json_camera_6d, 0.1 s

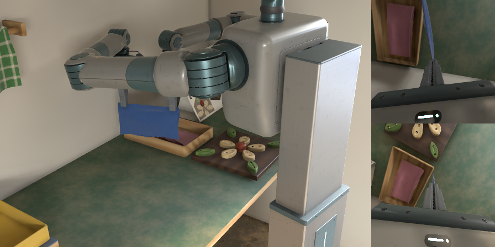R -48 -63 1708, 2 90 43, -27 42 -87, 2. L -242 -81 1759, 2 90 43, -27 42 -87, 2. Base. Camera 890, -2 -90 -43
{"right": {"position": [-0.048, -0.063, 1.708], "rotation": [0.962, 0.101, -0.255, -0.273, 0.418, -0.866], "gripper": 0.002}, "left": {"position": [-0.242, -0.081, 1.759], "rotation": [0.962, 0.097, -0.257, -0.274, 0.415, -0.868], "gripper": 0.002}, "base": [0.000, 0.000, 0.000]}

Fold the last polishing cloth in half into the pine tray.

{"right": {"position": [-0.048, -0.063, 1.707], "rotation": [0.961, 0.100, -0.256, -0.274, 0.419, -0.866], "gripper": 0.000}, "left": {"position": [-0.242, -0.081, 1.759], "rotation": [0.961, 0.099, -0.257, -0.275, 0.416, -0.867], "gripper": 0.000}, "base": [0.000, 0.000, -0.110]}
